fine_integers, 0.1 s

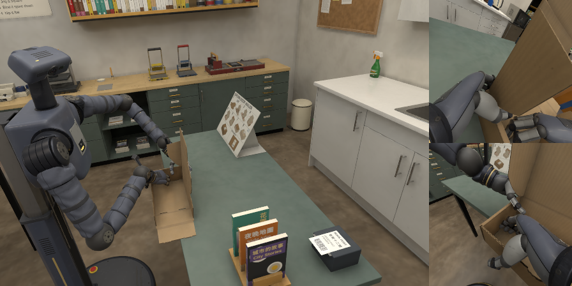R 369 113 837, -24 49 -84, 92 38 -4, 78, tips 15 1 124, 21 93 125, 4 94 125, -12 94 122, -28 94 107. L 496 107 865, -30 -83 -47, -95 28 11, 50, tips 24 -14 124, 20 -79 125, 4 -79 125, -12 -82 122, -28 -79 109. Base. Camera 391 -1094 1664, 21 86 -47, 96 -27 -6
36910,11306,83719,-14690,-21649,-3805,7792,1452,53,12447,2141,9341,12517,378,9350,12523,-1242,9397,12169,-2781,9449,10707,49574,10706,86512,13381,-16599,6676,4977,2420,-1446,12394,2047,-7918,12519,395,-7927,12471,-1225,-8157,12154,-2765,-7878,10923,0,0,0

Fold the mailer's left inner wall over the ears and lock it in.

36773,11594,83717,-14463,-21690,-3828,7777,1292,113,12450,2478,9467,12523,386,9334,12570,-1245,9385,12171,-2784,9463,10701,49313,10854,85508,13312,-16608,6838,4857,1503,-1569,12384,2050,-7830,12517,394,-7907,12466,-1231,-8085,12155,-2783,-7823,10929,-7,0,7
